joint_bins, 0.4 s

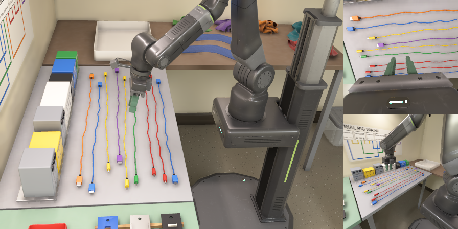R joints -27 29 95 -7 47 31, 526 142 958, 19 0 -98, 0 -100 0, 28. Torso joints 431. Base. Camera 564 1259 1689, -13 -82 -56, -99 11 6

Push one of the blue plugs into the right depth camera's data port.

167 153 99 136 120 86 65 128 128 128 128
